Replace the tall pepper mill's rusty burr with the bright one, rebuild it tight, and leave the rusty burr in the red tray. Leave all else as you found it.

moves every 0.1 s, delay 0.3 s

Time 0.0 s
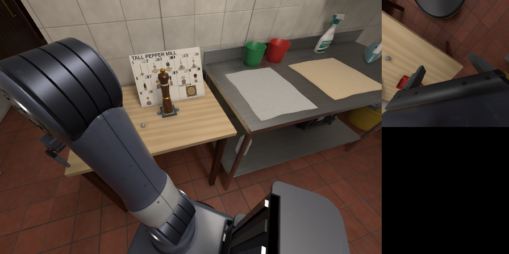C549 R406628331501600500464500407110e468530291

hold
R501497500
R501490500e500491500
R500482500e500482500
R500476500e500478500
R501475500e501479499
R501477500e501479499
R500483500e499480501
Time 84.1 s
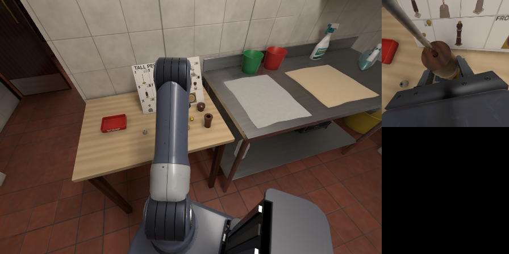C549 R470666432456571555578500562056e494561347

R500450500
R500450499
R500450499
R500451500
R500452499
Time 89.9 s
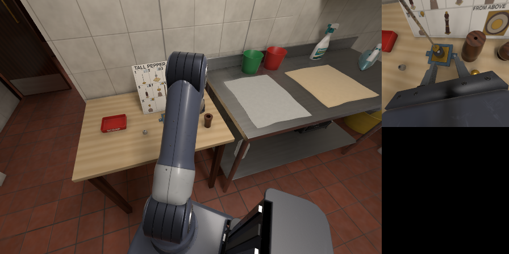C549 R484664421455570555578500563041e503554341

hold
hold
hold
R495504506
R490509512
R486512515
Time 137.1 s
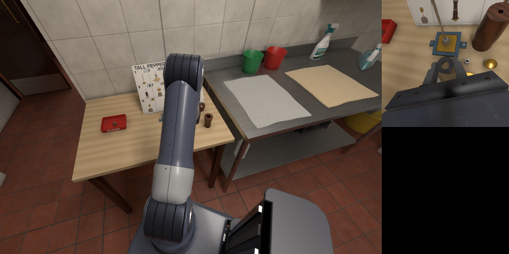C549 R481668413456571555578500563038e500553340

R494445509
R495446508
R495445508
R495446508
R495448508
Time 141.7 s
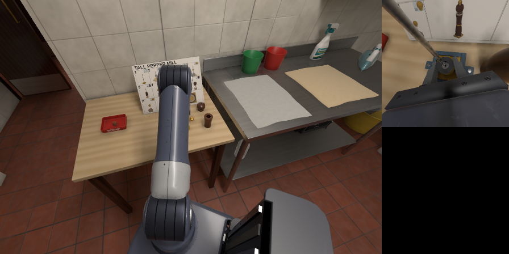C549 R470681432455570555578500563042e494569353

R508492489
R515487483
R523484479
R532485479500500500474
R540488483
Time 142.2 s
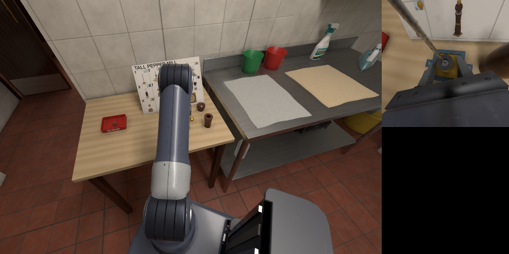C549 R472679430455570555578500563054e495567352

R539492488
R530494491499500499500
R518496494
R507498498
hold
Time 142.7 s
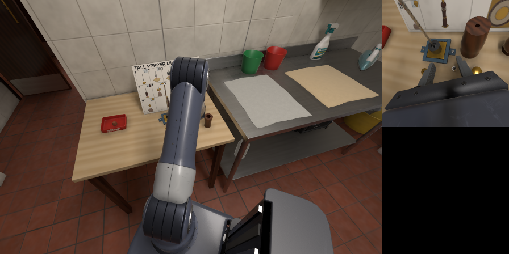C549 R490672420455570556578500563054e506559345

R500500499
R500500499
hold
hold
R497508502
R495516505
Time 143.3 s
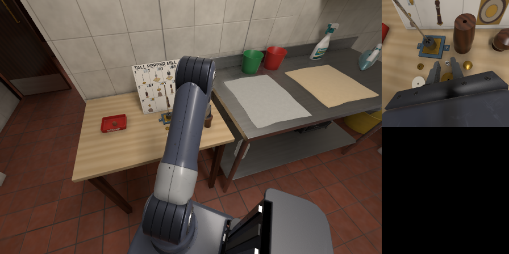C549 R494672419456571555578500563028e508559344

R494522507
R494522506501500500500
R495516504
R497508502
R499503501
hold
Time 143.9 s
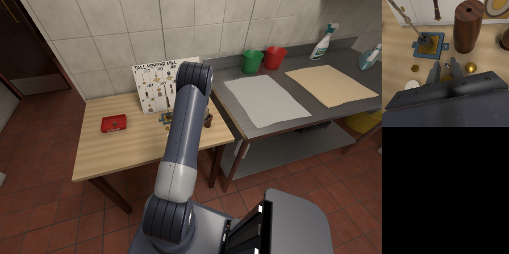C549 R492680422456571555578500563028e508566349

hold
R500499499500500500472
hold
hold
hold
hold
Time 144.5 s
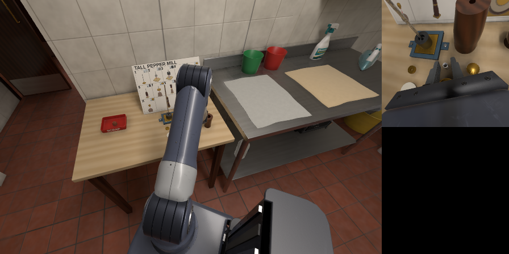C549 R492683423456571555578500563028e508568351

hold
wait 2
R499488499
R499475499
R497461500
R495451502
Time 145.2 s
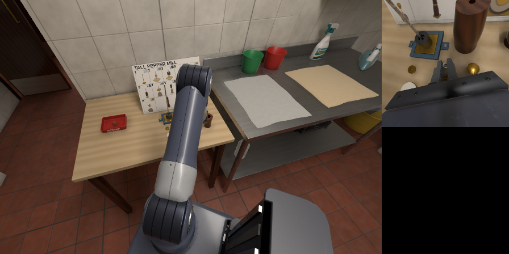C549 R492683423456571555578500563012e508568351

R492446503
R490446503
R490446503
R491445504
R491446504
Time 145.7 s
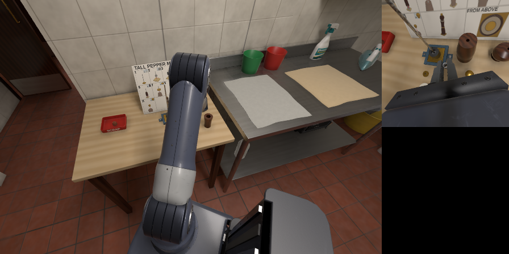C549 R490661424456571555578500563012e504554340

R490446503
R490446503
R491448503
R492459503500500501500
R494471502
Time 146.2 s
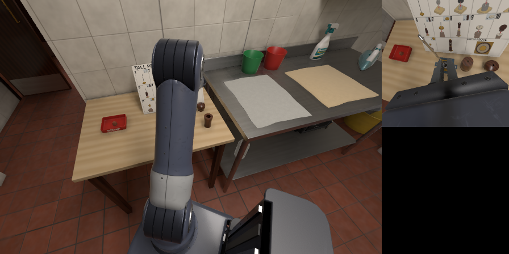C549 R485631426456571555578500563012e499541326

R497485501
hold
R500499499
hold
hold
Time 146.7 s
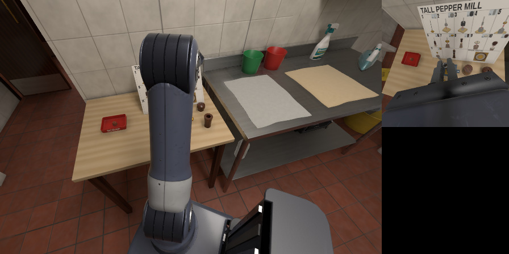C549 R481612427456571555578500562012e496537319

hold
R491500503
R482501507
R476502509500500499500
R477502509
R484506506
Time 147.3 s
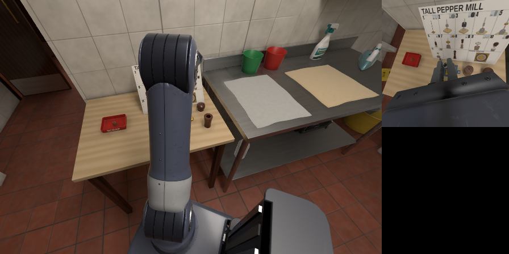C549 R479612428455570555578500563012e496537319

R493510503
R498511500
R500509499
hold
R500501499
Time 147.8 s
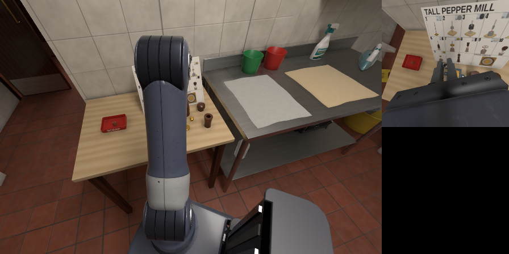C549 R471616432456571555578500563012e493539323

hold
hold
R500509500
R500522500
R500536500
R500545499
